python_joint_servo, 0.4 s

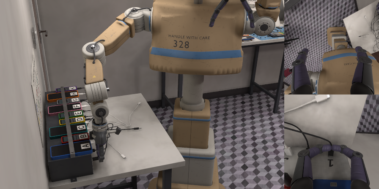R joints 70 32 -94 56 -68 -10 88, 448 -368 35, 2 -6 -100, 91 42 0, 0, tips 0 -8 130, 0 7 131. L joints 169 6 -117 94 -75 77 -102, 255 126 559, 0 0 -100, 0 -100 0, 126, tips 0 75 146, 0 -74 147. Torso joints 617. Base. Camera 1510 -17 870, -89 -14 -44, -15 99 -2
right.servo_j([1.221, 0.563, -1.644, 0.971, -1.184, -0.167, 1.537])
right.gripper.move(0.000)
right.move_thumb(0.000, -0.008, 0.130)
right.move_index(0.000, 0.007, 0.131)
left.servo_j([2.956, 0.112, -2.040, 1.643, -1.302, 1.343, -1.774])
left.gripper.move(0.126)
left.move_thumb(0.000, 0.075, 0.146)
left.move_index(0.000, -0.074, 0.147)
torso.move(0.617)
base.move(0.000, 0.000, 0.000)

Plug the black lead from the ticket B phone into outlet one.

right.servo_j([1.227, 0.557, -1.654, 0.920, -1.176, -0.147, 1.499])
right.move_thumb(0.000, 0.007, 0.119)
right.move_index(0.000, -0.017, 0.112)
left.servo_j([2.954, 0.109, -2.043, 1.640, -1.301, 1.343, -1.776])
